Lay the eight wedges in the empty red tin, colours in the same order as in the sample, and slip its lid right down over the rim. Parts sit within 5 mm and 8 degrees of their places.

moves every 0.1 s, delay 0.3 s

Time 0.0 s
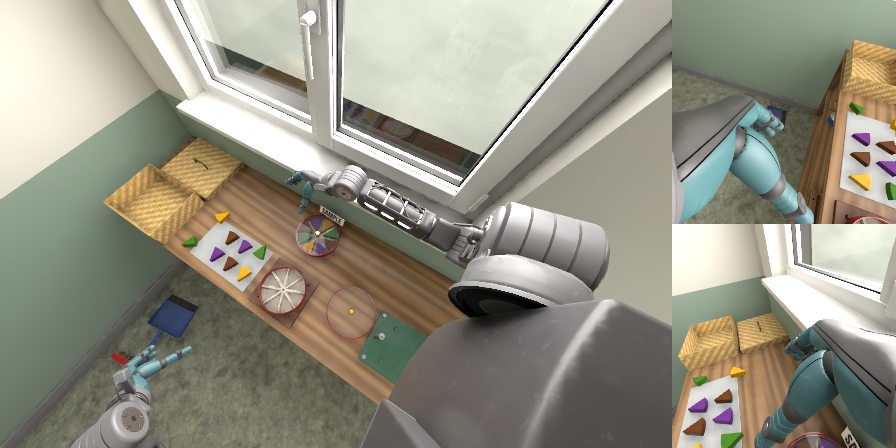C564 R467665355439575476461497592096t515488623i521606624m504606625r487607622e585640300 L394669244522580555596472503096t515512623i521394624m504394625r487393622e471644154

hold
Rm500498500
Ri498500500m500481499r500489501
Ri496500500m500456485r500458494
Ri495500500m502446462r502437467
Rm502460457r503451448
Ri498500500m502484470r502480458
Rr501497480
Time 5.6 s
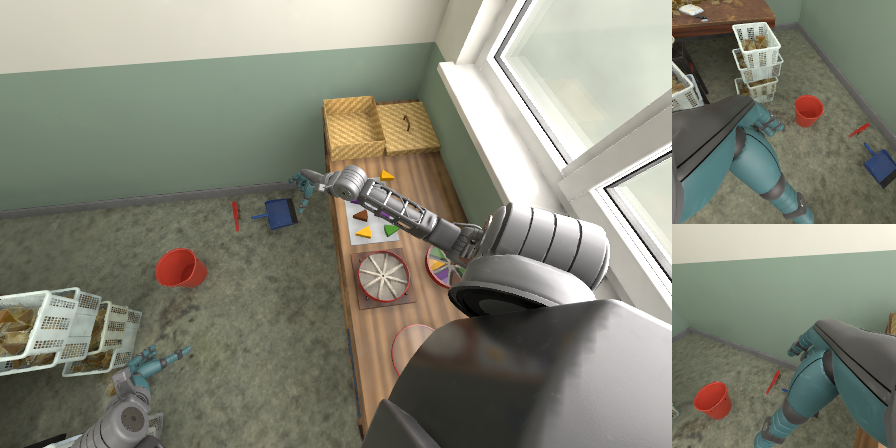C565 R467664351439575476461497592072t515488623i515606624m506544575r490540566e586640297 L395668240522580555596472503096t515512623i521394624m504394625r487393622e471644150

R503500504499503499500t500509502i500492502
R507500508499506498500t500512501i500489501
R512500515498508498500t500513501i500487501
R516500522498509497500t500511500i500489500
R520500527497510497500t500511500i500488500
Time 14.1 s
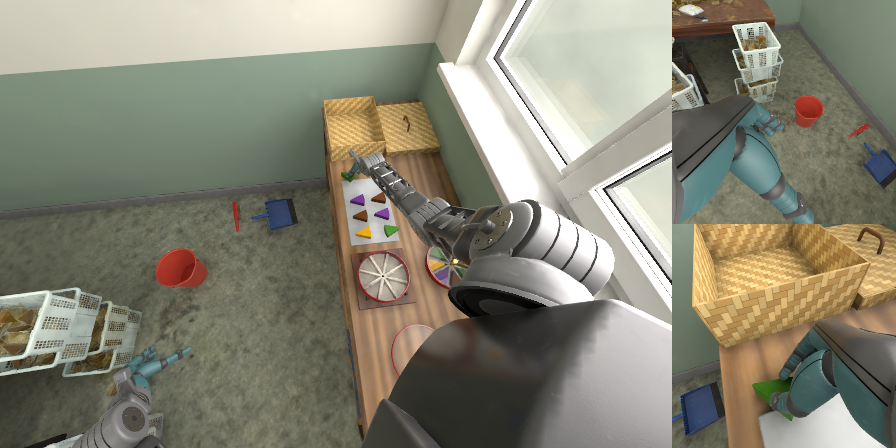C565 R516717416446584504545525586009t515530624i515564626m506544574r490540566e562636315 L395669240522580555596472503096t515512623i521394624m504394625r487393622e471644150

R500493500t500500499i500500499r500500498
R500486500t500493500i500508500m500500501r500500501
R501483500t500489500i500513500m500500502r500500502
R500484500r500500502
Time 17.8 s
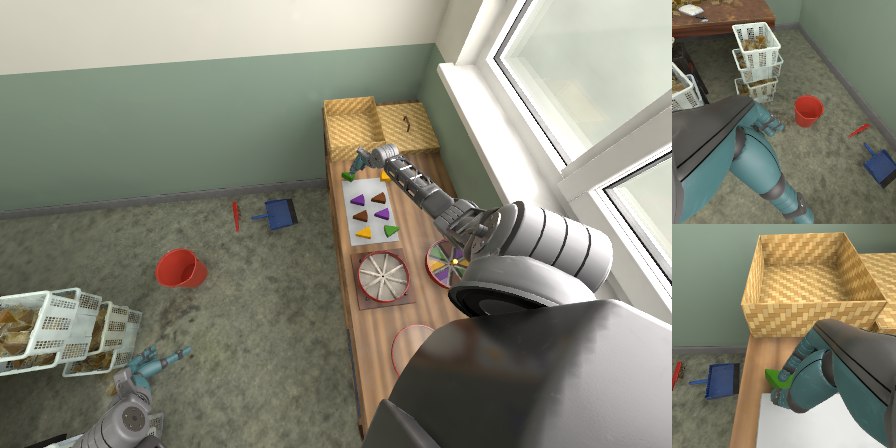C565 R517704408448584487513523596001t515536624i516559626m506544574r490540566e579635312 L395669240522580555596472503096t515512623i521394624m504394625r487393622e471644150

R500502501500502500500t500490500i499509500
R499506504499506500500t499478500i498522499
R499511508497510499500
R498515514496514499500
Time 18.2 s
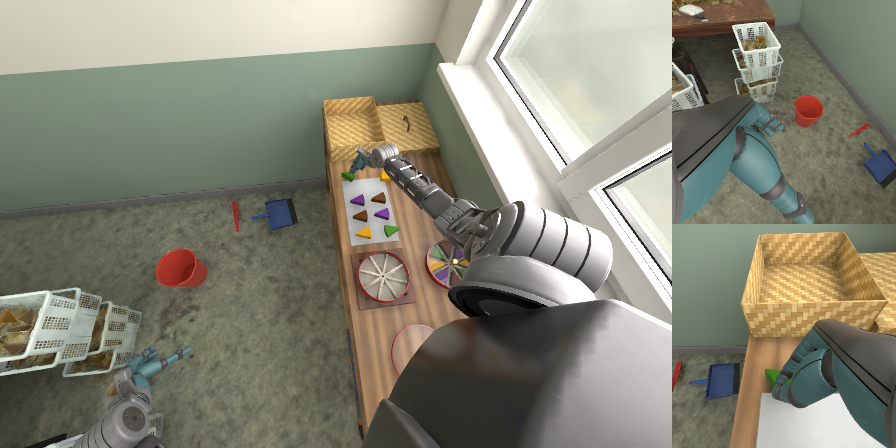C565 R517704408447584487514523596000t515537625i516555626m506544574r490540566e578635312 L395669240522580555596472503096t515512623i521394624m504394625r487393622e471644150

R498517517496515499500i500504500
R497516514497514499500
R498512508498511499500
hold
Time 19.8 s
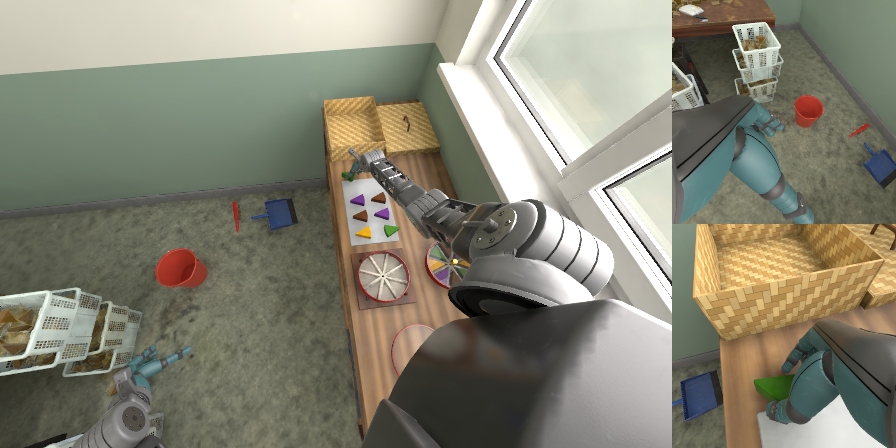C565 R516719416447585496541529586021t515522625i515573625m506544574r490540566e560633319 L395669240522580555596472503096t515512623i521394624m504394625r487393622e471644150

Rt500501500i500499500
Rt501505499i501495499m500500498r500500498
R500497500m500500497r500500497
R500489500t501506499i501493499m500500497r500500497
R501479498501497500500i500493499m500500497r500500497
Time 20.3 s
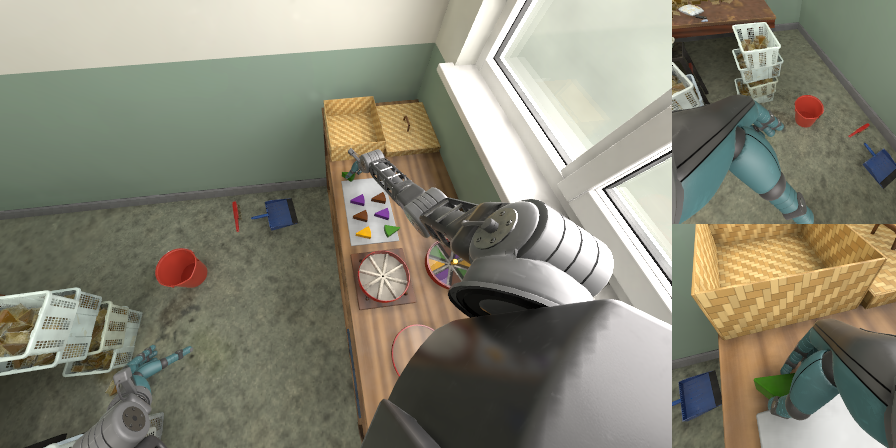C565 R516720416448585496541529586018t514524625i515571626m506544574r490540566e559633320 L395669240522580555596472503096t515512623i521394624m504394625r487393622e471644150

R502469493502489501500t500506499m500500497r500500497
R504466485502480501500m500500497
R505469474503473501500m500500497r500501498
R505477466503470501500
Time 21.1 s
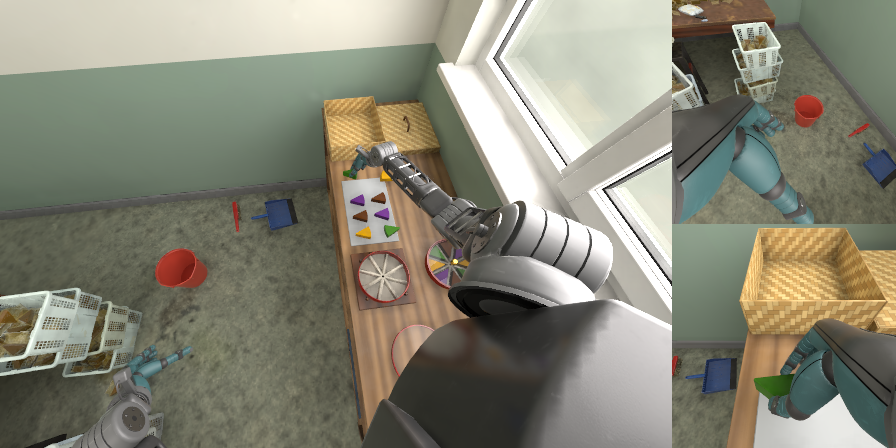C565 R518703404452585480503525597017t514525625i515569626m507544567r490541560e583634311 L395669240522580555596472503096t515512623i521394624m504394625r487393622e471644150

R506500460501469503500
R506500460502469503500
R505500460502469504500
R504501459501469504500
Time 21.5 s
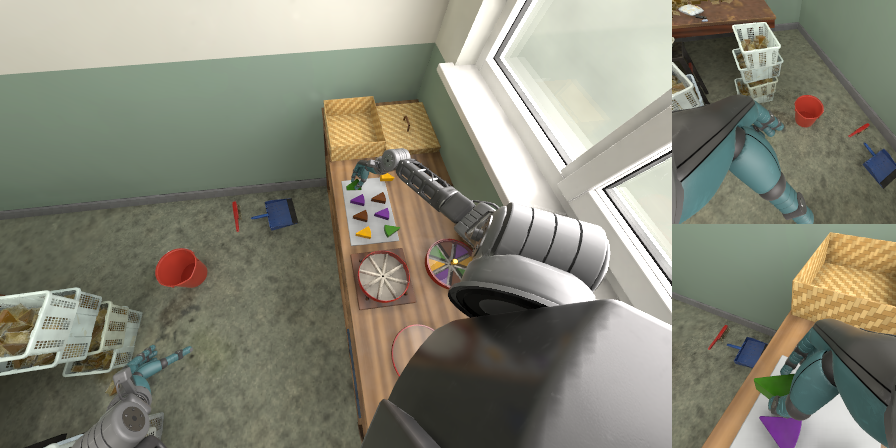C565 R520703388461585465466521592017t514525625i515569626m507544567r490542559e591632308 L395669240522580555596472503096t515512623i521394624m504394625r487393622e471644150

R504500460500469504500
R504500460500469503500
R504500460500469503500
R504500459500469503500
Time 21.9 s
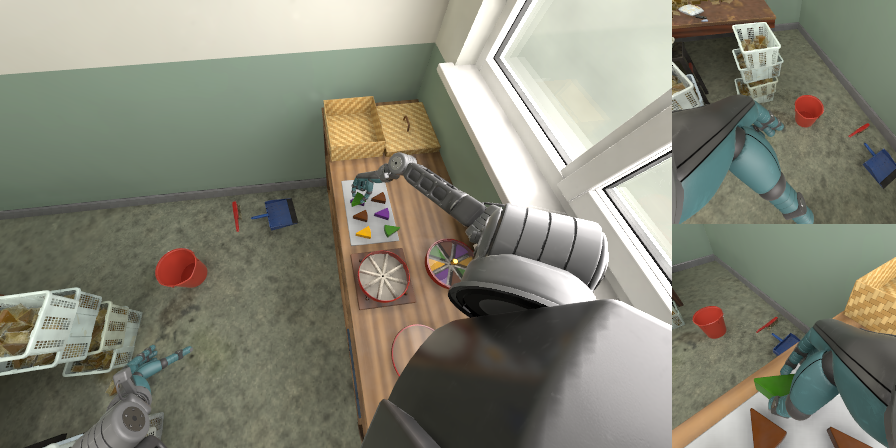C565 R523703371475585453429517569017t514525625i515569626m507544566r490542559e597630306 L395669240522580555596472503096t515512623i521394624m504394625r487393622e471644150

R505500459499469504500
R504500459498469503500
R504500459498469503500
R503500459498470503500
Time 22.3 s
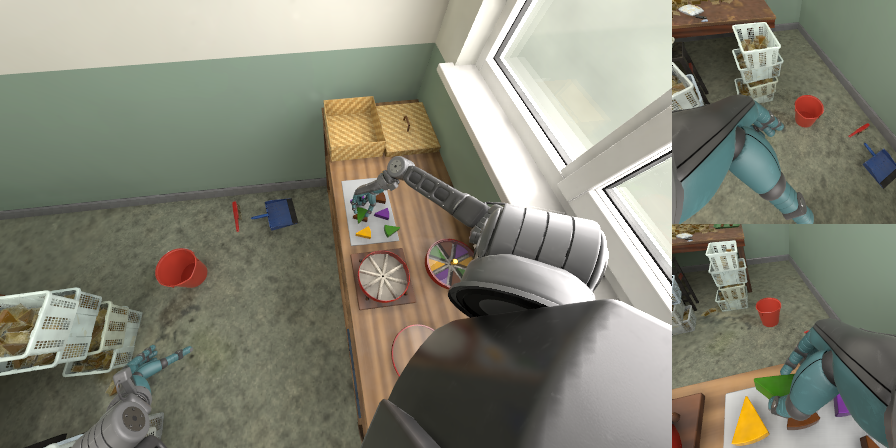C565 R526703354493584447406513532017t514525625i515569626m507544566r490542559e599629306 L395669240522580555596472503096t515512623i521394624m504394625r487393622e471644150

R504500458498470503500
R504500458498470502500
R504500458497469502500
R504500458497469502500
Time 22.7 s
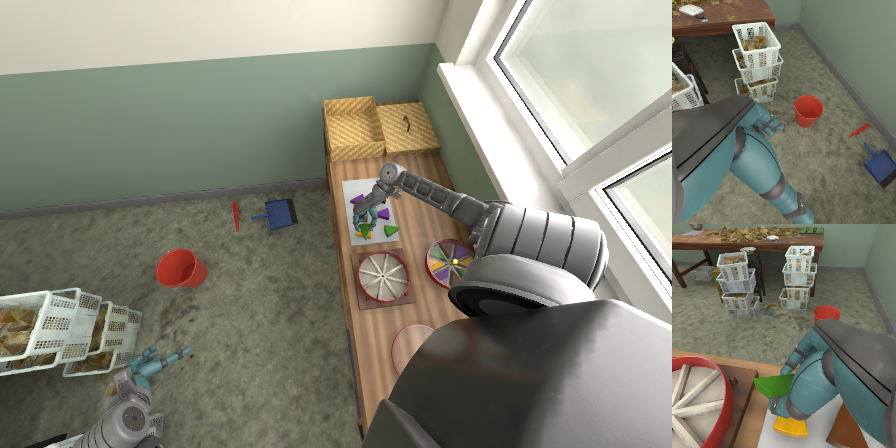C565 R528702337513583446401508489017t514525625i515569626m507544566r490542559e599628307 L395669240522580555596472503096t515512623i521394624m504394625r487393622e471644150

R504500459497470501500
R503500464497472501500
R502500474497476501500
R501500484497482500500
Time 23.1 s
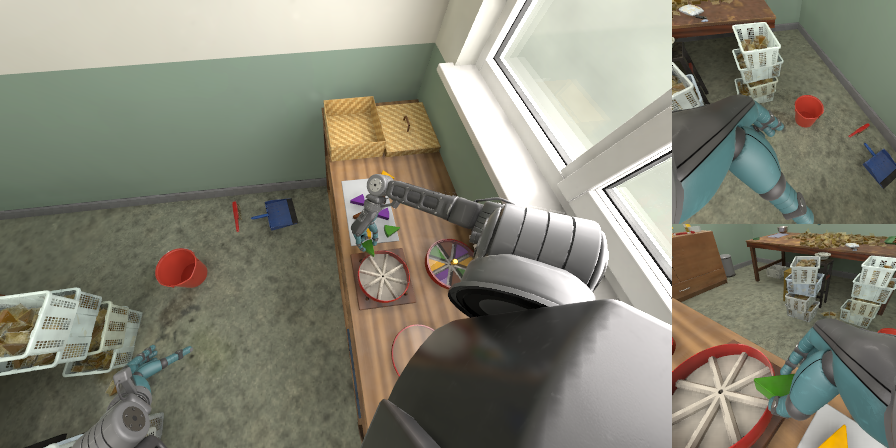C565 R531703318535582455418504443017t514525625i515569626m507544566r490542559e598628309 L395669240522581555596472503096t515512623i521394624m504394625r487393622e471644150

hold
R500500498499497500500
hold
hold
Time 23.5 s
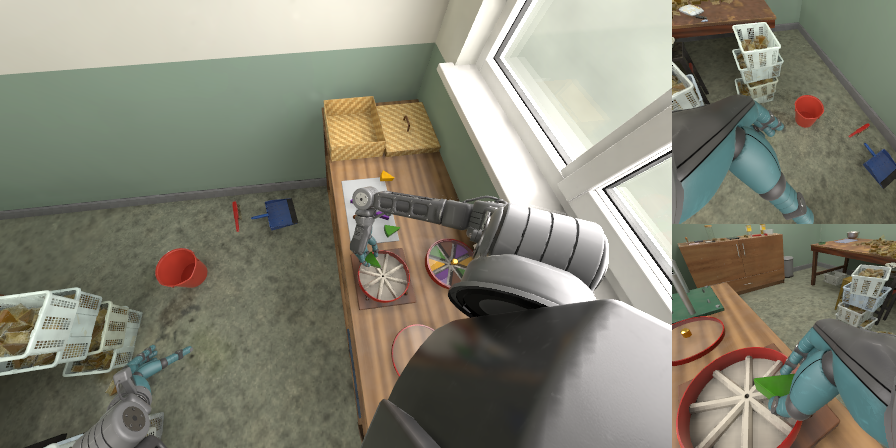C565 R533703309546581464438501422017t514525625i515569626m507544566r490542559e594628311 L395669240522581555596472503096t515512623i521394624m504394625r487393622e471644150

hold
R498502500
R496505499
R496511498
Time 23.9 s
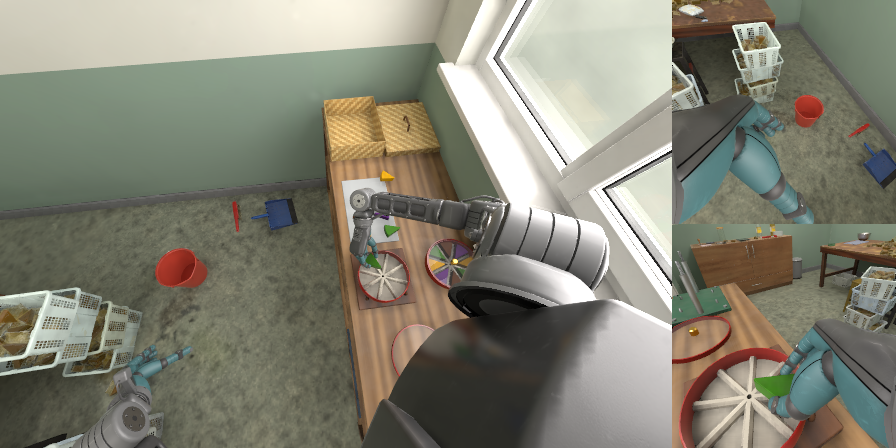C565 R533703308547581465440500420017t514525625i515569626m507544566r490542559e594629312 L395669240522580555596472503096t515512623i521394624m504394625r487393622e471644150

R498516499
R500518500
R500517500
R500514501
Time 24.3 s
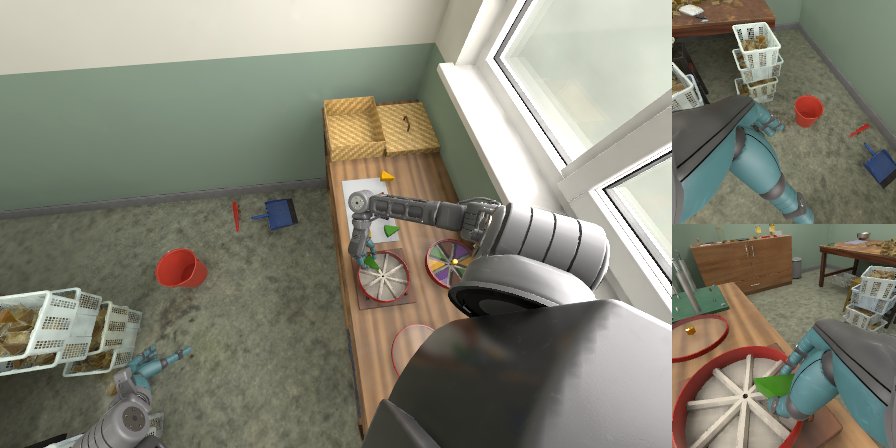C565 R532706308547581464440500420017t514525625i515569626m507544566r490542559e592630311 L395669240522581555596472503096t515512623i521394624m504394625r487393622e471644150

R500512501
R500509500
R500506500t501505499i501495499
R500503500t500502500i500498500
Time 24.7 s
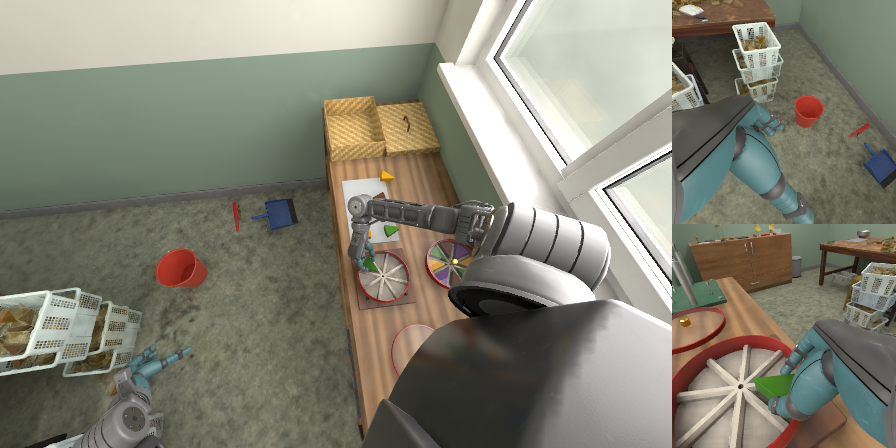C565 R532713308547581464440500420017t514525625i515569626m507544566r490542559e588632310 L395669240522581555596472503096t515512623i521394624m504394625r487393622e471644150

Rt500499500i500501500
Rt500497500i500503500
R500500500t500496500i500503500
hold
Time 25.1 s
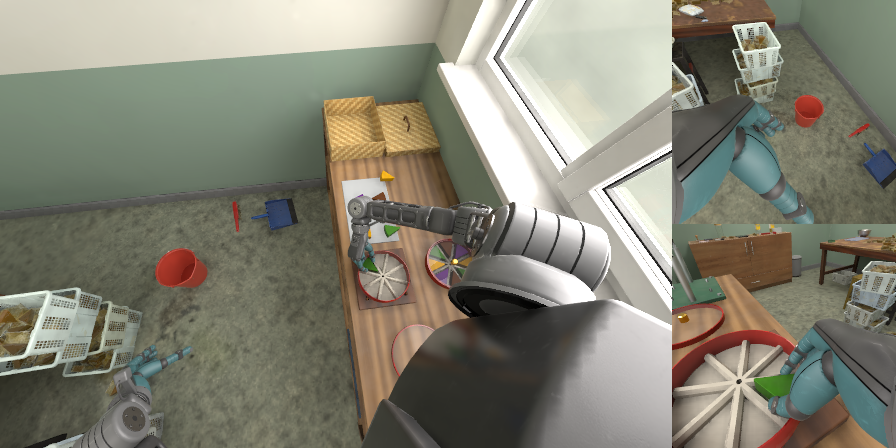C565 R532715308547581464440500420018t514524625i515570626m507544566r490542559e587633310 L395669240522580555596472503096t515512623i521394624m504394625r487393622e471644150

Rt500499500m500500503r500499502
Rm500500505r500499504
Rm500500506r500499505
Rt501500500i500499500r500500504
hold
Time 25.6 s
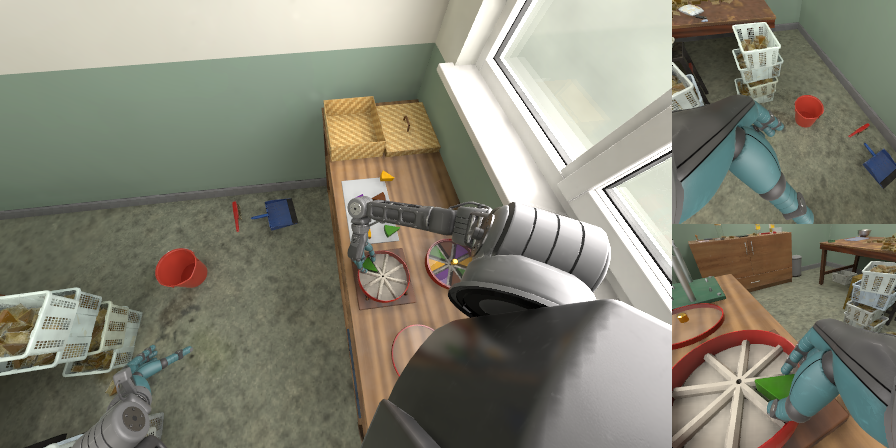C565 R532715308547581465440500420023t514520625i515573626m507544567r490541560e587633310 L395669240522580555596472503096t515512623i521394624m504394625r487393622e471644150

Rm500500502
Rr500500501
R500499500
R500493500
R500486501500502500500t500497500i500504500
R502480504500508500500
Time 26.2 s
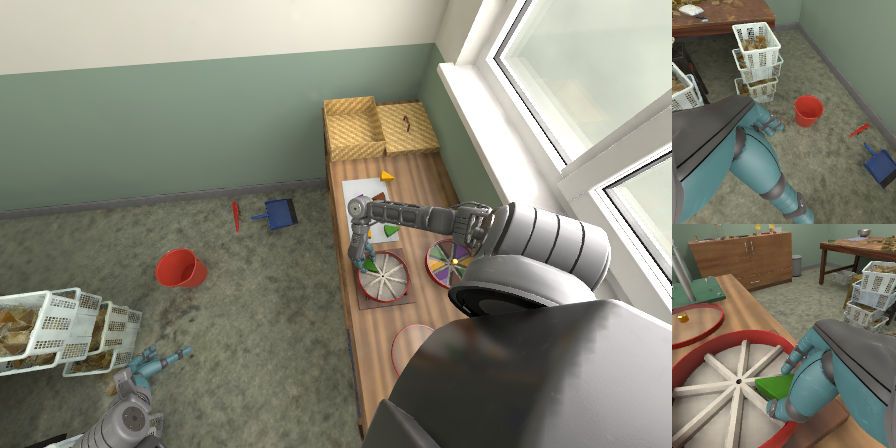C565 R532715308547581465440500420022t515521625i515572626m507544574r490541566e587633310 L395669240522580555596472503096t515512623i521394624m504394625r487393622e471644150

R504479509500515500500
R508485517500524500500
R510493524500530500500
R513499529500533500500
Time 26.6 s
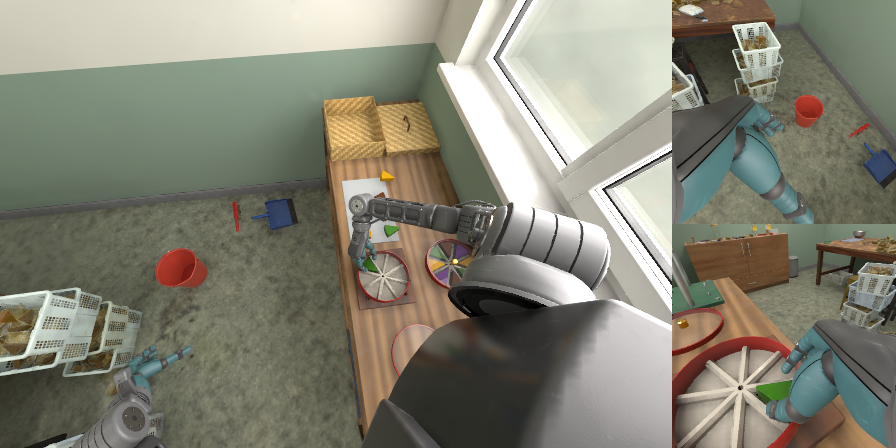C565 R532709309544581461434500425026t515518625i515576626m507544574r490541566e593630310 L395669240522580555596472503096t515512623i521394624m504394625r487393622e471644150

R513500530500533500500
R514501530500534500500
R514501530500534500500
R514501530500533500500
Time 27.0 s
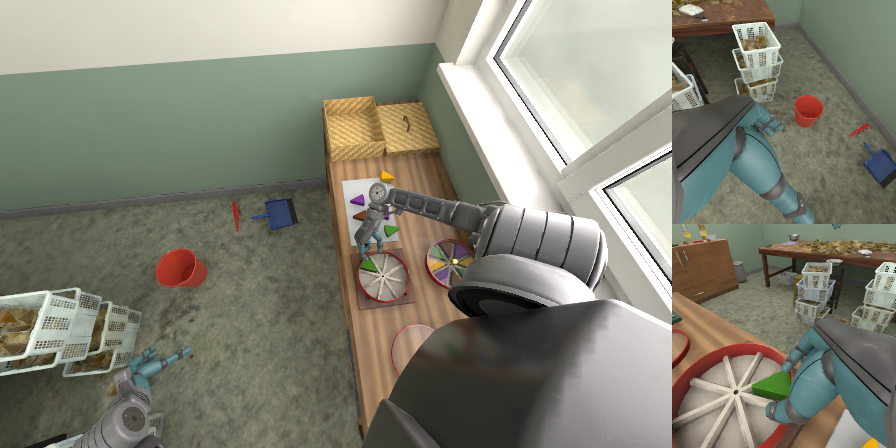C565 R535706317528581449412500453027t515518625i515576626m507544574r490541566e601628306 L395669240522580555596472503096t515512623i521394624m504394625r487393622e471644150

R513500530500533500500
R513500529500533500500
R514500528500533500500
R513501528500534500500
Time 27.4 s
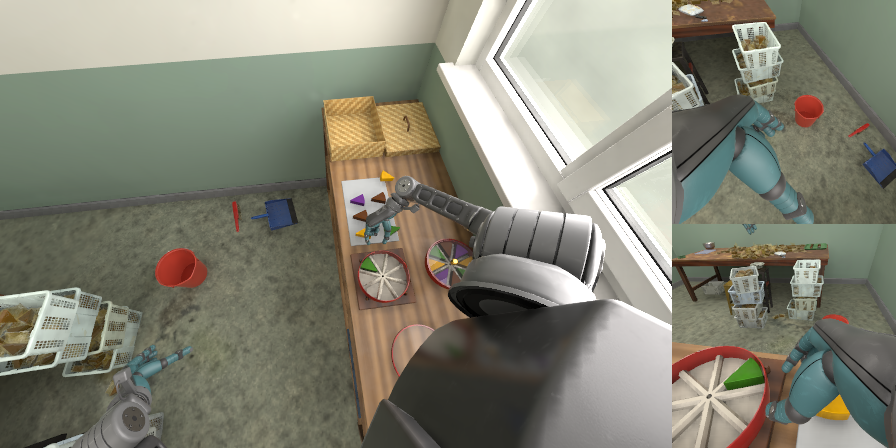C565 R539706329501581441400501499027t515518625i515576626m507544574r490541566e608627297 L395669240522580555596472503096t515512623i521394624m504394625r487393622e471644150

R513501528500534500500
R512501527501533500500
R512500527501533500500
R511502527500533500500
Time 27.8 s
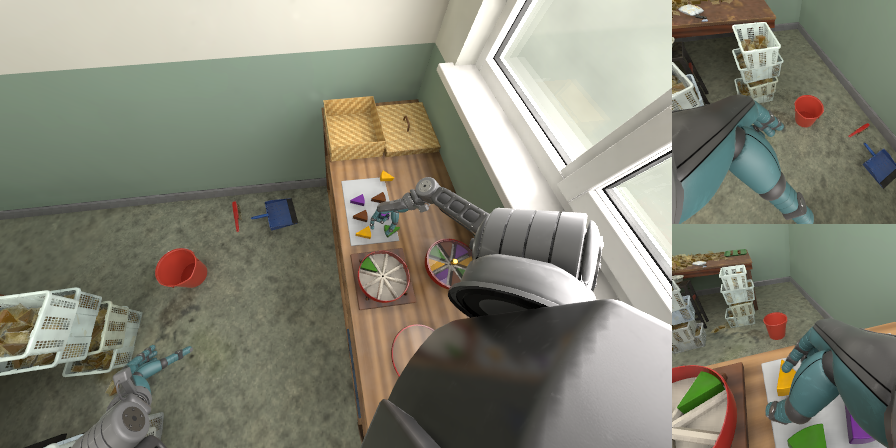C565 R543706342474581447411501545027t515518625i515576626m507544574r490541566e611628287 L395669240522580555596472503096t515512623i521394624m504394625r487393622e471644150

R512505527500534500500e498503480
R511510526500534500500
R510513523501533500500
R506514517501528500500
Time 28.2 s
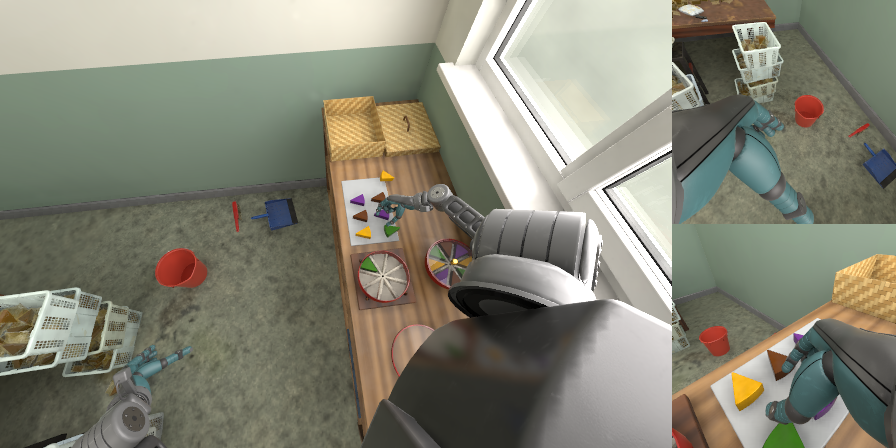C565 R548706355451581467446501584027t515518625i515576626m507544574r490541566e611630275 L395669240522580555596472503096t515512623i521394624m504394625r487393622e471644150

R503511510500522500500
R501506505500513500500
hold
hold
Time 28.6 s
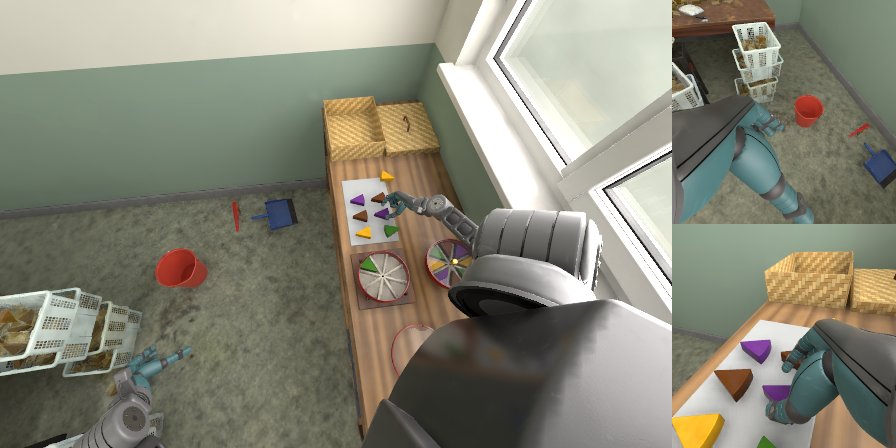C565 R551711365442581492486500599027t515518625i515576626m507544574r490541566e608632269 L395669240522581555596472503096t515512623i521394624m504394625r487393622e471644150

hold
R498508499500500499500
R497515498
R497517498
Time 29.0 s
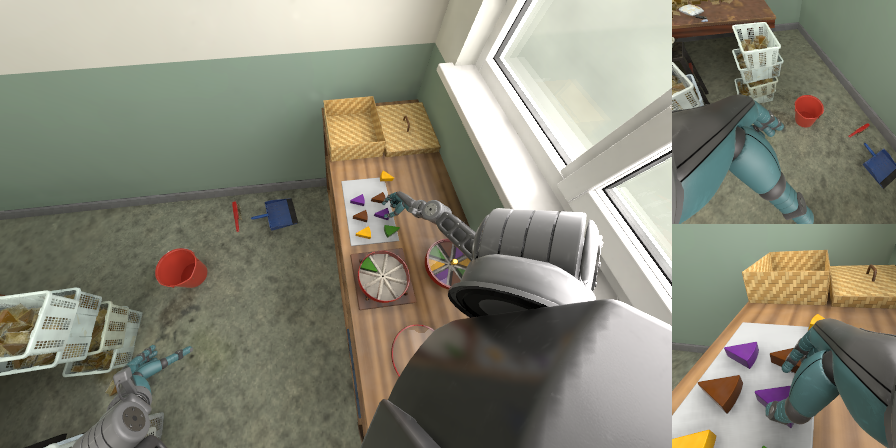C565 R552712366441581496494500600027t515518625i515576626m507544574r490541566e607633268 L395669240522580555596472503096t515512623i521394624m504394625r487393622e471644150

R499513499t500507500i500493500
R501508500
R501504500t500507500i500493500
Rt500506500i500493500
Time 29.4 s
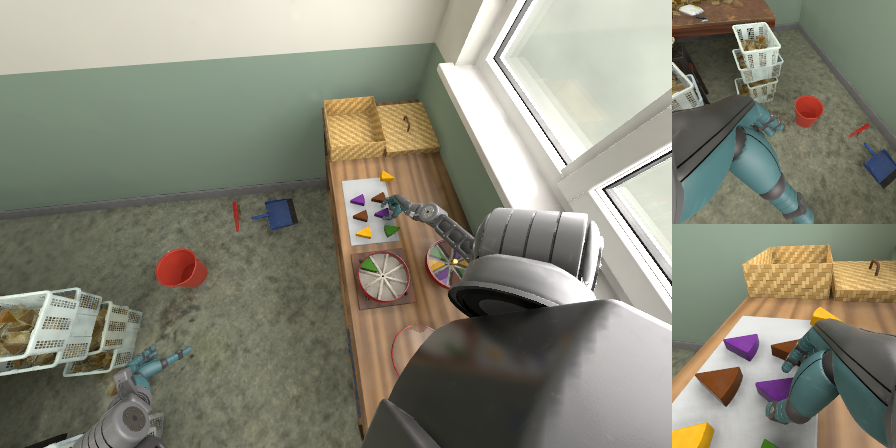C565 R551717365442581496494500600027t515518625i515576626m507544574r490541566e605634269 L395669240522581555596472503096t515512623i521394624m504394625r487393622e471644150

Rt500503499i501495499
Rt500505498i501494498m500500497r500500498
Rr500500497
R500499500t500505499i500496499m500500497r500500497
R500492501m500500497r500500497
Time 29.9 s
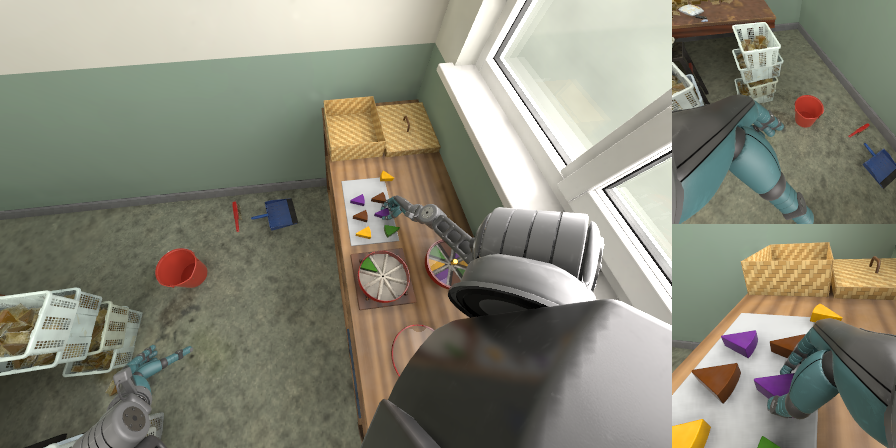C565 R551719366442581496494500600017t515524625i515569626m507544574r490541566e604635270 L395669240522580555596472503096t515512623i521394624m504394625r487393622e471644150

R500483500500499500500
R501473494500494500500
R502468486500489500500
R503472474501485500500
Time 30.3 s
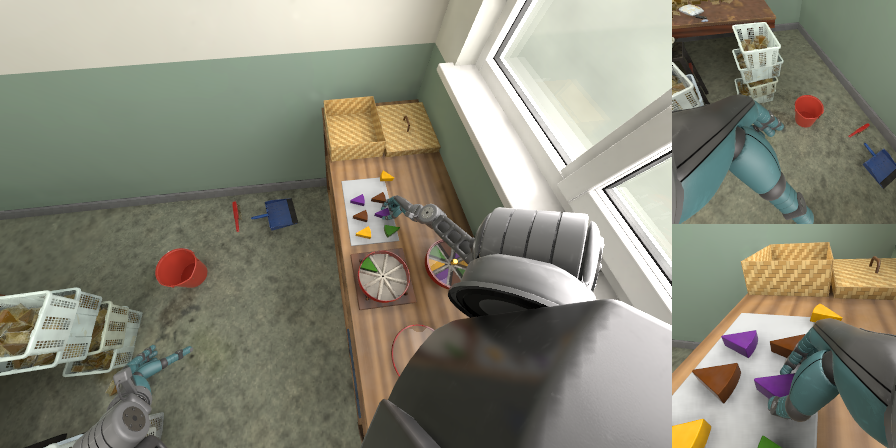C565 R551718365442581496494500600017t515524624i515569625m507544571r490541563e604635269 L395669240522580555596472503096t515512623i521394624m504394625r487393622e471644150

R502481463500482500500t501505499i501495499m500500499r500501499
R502491456500481501500t501506499i501494499m500500498r500501498
R502497455500481501500
R502500455500481501500m500500498
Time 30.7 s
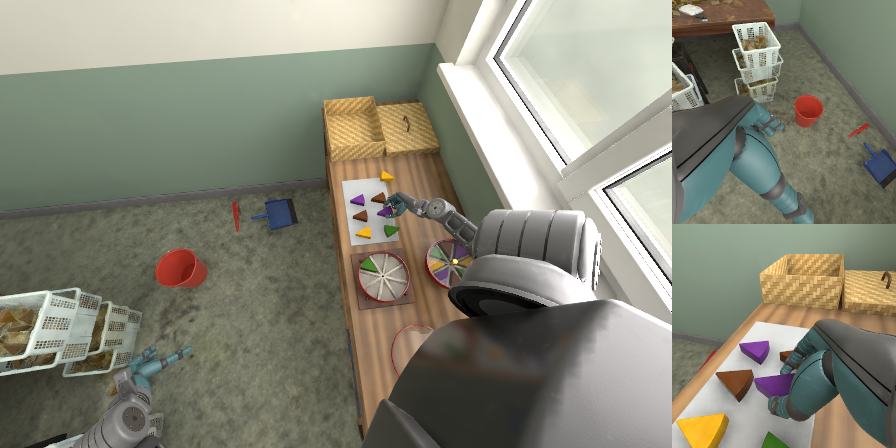C565 R552706358444582487478500598017t515524624i515569625m507544569r490541561e614627264 L395669240522580555596472503096t515512623i521394624m504394625r487393622e471644150

R502500455500480500500
R502500454499480500500
R502500455499481500500
R502500456500481500500
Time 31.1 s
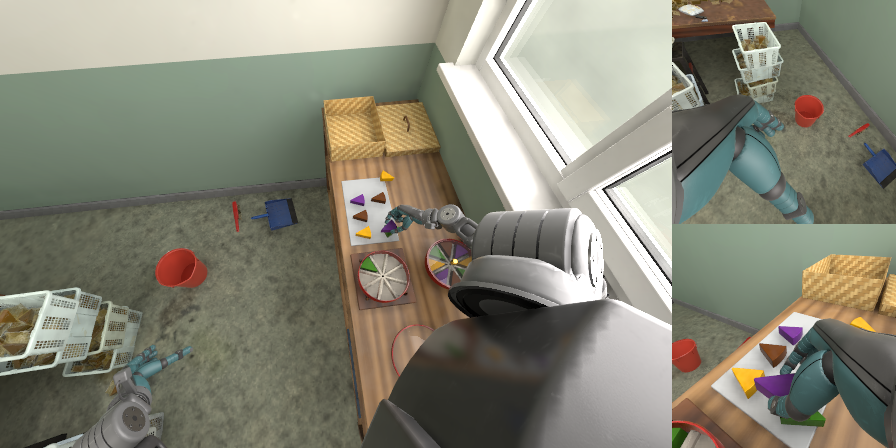C565 R553704341448581475456500590016t515525624i515568625m507544567r490542560e616623259 L395669240522580555596472503096t515512623i521394624m504394625r487393622e471644150

R501500459500481500500
R501500469499483500500
R500500480499487500500
R500500491500493500500
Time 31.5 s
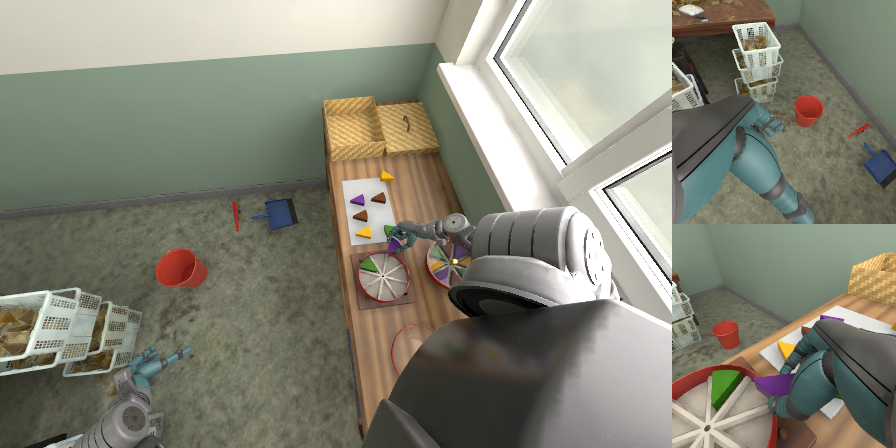C565 R554704320458582460430500572016t515525624i515568625m507544566r490542560e620618253 L395669240522580555596472503096t515512623i521394624m504394625r487393622e471644150

R500500497500497500500
R500500500
hold
R500501500
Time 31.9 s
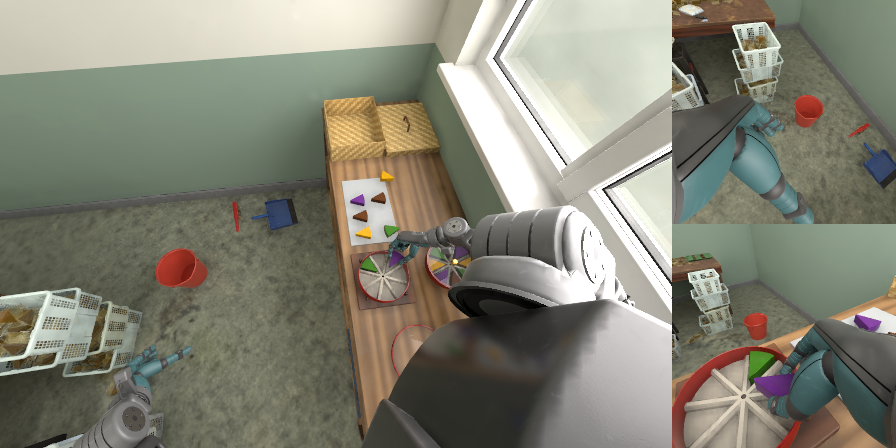C565 R555704312465581454420500561016t515525624i515568625m507544566r490542560e621617254 L395669240522580555596472503096t515512623i521394624m504394625r487393622e471644150

R499507500
R499514499
R499517500
R499517500
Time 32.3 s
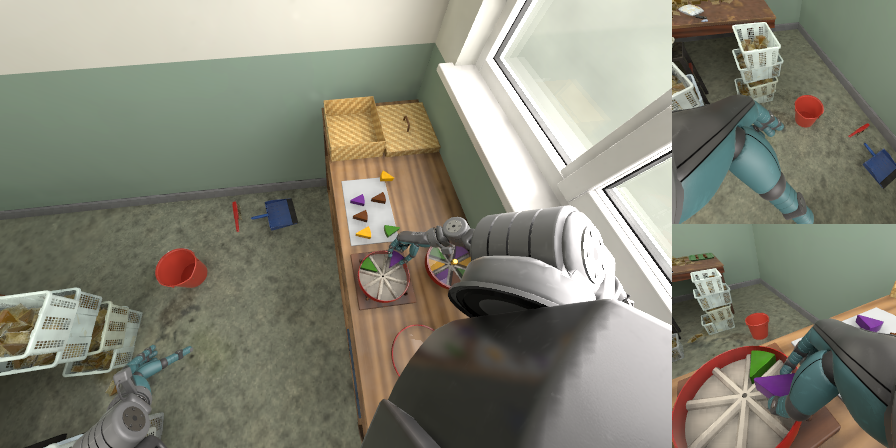C565 R555704312465581453420500560016t515525624i515568625m507544566r490542560e621617254 L395669240522580555596472503096t515512623i521394624m504394625r487393622e471644150

R500514500
R500512500
R500508500
R500506500t500504499i500495499
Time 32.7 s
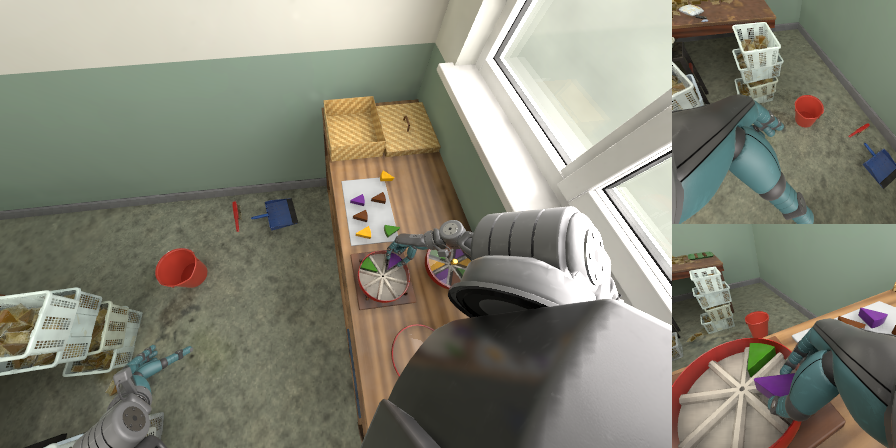C565 R554710312465581453420500560016t515525624i515568625m507544566r490542560e618620256 L395669240522581555596472503096t515512623i521394624m504394625r487393622e471644150

Rt500501500i500498500
R500502500t500499500i500501500
Rt500497500i500503500
hold
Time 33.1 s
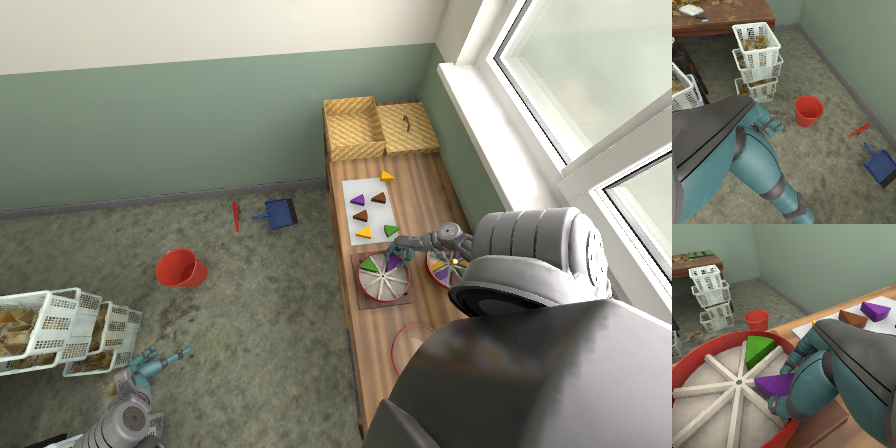C565 R554714312465581453420500560017t515524624i515568625m507544566r490542560e617623256 L395669240522580555596472503096t515512623i521394624m504394625r487393622e471644150

hold
Ri500501500m500500504r500499503
Rm500500506r500499505
Rm499500506r500499505
